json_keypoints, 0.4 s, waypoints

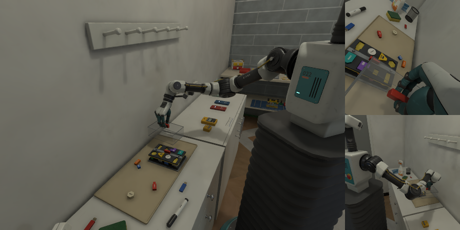R 460 -475 974, 0 0 -100, 80 60 0, 9, tips 14 32 124, 24 56 125, 6 57 125, -10 43 56, -22 42 51. Base. Camera 670 401 1487, -25 -86 -45, -95 30 -3
{"arm": {"points": [460.3, -475.2, 1093.9, 448.6, -483.3, 973.9, 472.2, -465.9, 974.0], "thumb": [14.1, 32.2, 124.0], "index": [23.5, 56.1, 124.7], "middle": [5.8, 56.8, 125.2], "ring": [-9.9, 42.9, 55.9], "little": [-21.8, 41.6, 51.2]}, "base": [0.0, 0.0, 0.000]}

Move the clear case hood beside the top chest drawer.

{"arm": {"points": [450.0, -488.3, 1035.9, 442.8, -494.5, 915.9, 457.0, -480.5, 916.0], "thumb": [14.9, 45.1, 120.0], "index": [22.1, 50.0, 122.9], "middle": [5.5, 50.4, 122.1], "ring": [-10.0, 43.2, 55.8], "little": [-21.1, 40.8, 52.0]}}
